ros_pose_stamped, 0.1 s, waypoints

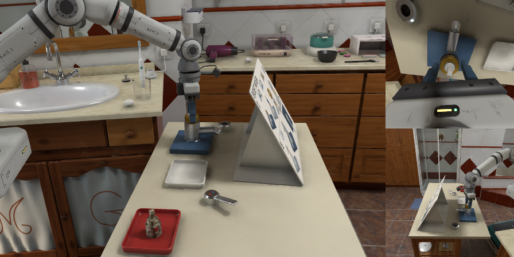R 721 136 110, 0 0 -100, -4 -100 0, 56. Camera 589 -966 533, 11 91 -39, 99 -14 -4
pose: {position: {x: 0.7207, y: 0.1363, z: 0.1102}, orientation: {x: 1.000, y: -0.019, z: 0.000, w: 0.001}}
gripper: {position: 0.0560}

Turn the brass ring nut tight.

pose: {position: {x: 0.7210, y: 0.1362, z: 0.1104}, orientation: {x: 1.000, y: -0.026, z: 0.000, w: 0.001}}
gripper: {position: 0.0390}
